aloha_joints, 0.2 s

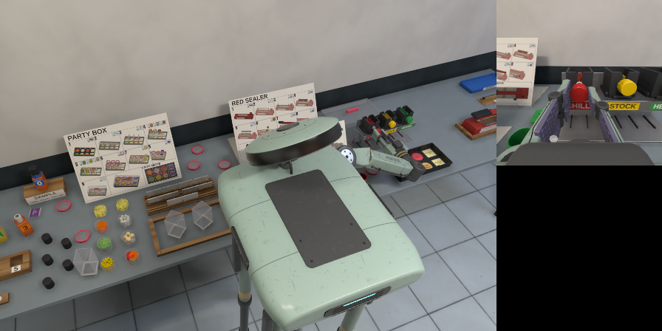R joints 65 96 127 50 -37 -106 -114, 533 -668 923, 100 1 0, 1 -100 0, 28. Torso joints 611. Base. Camera -503 360 2107, 65 -25 -72, -35 -94 0
[1.129, 1.675, 2.212, 0.871, -0.643, -1.846, -1.985, 0.23, 0.611, 0.000, 0.000, 0.000]

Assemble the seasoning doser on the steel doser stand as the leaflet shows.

[1.114, 1.672, 2.210, 0.860, -0.632, -1.823, -1.977, 0.16, 0.611, 0.000, 0.000, 0.000]
